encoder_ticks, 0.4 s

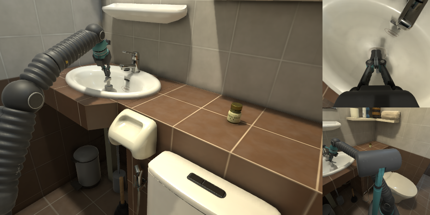R joints -63 25 47 8 79 165, 340 619 48, 10 49 -87, 98 -20 0, 0. Torso joints 135. Camera 495 -396 346, 12 89 -44, 99 -11 5
1332,2333,2585,2139,2944,3923,0,135

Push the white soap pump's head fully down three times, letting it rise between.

1331,2321,2638,2140,2903,3918,0,136
